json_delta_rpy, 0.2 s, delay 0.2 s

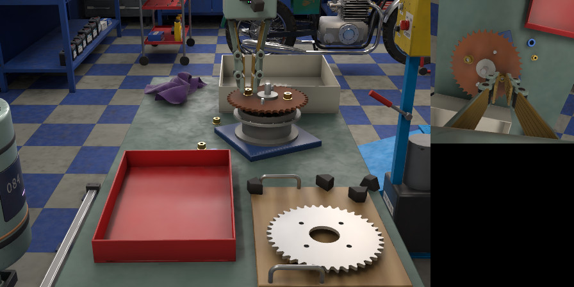R 663 229 147, 0 0 -100, -100 -9 0, 16. Camera 635 -1069 561, -4 91 -41, 100 4 -1

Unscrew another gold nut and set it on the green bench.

{"arm": {"rotation": {"roll": 0.0, "pitch": 0.0, "yaw": 17.6}, "grip": 0.05}}
